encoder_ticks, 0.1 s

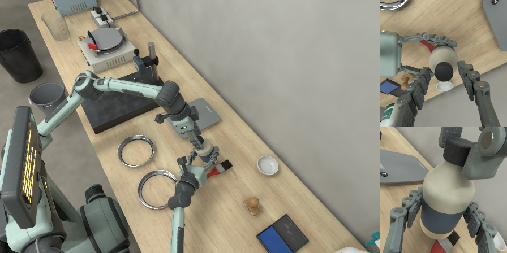R joints 85 61 -82 118 -145 27 35, 666 -106 1005, 81 55 -20, 58 -73 34, 64. L joints 118 5 -86 63 -79 89 -146, 632 -93 1092, 33 -18 -93, 45 89 -1, 52. Torso joints 285. Camera 345 -497 1823, 32 51 -80, 85 -53 0
3010,2744,1120,3388,403,2357,2444,64,3390,2109,1071,2768,1146,3063,390,52,285

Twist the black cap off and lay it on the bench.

3010,2744,1120,3389,403,2357,2444,50,3391,2107,1070,2766,1146,3065,394,16,285
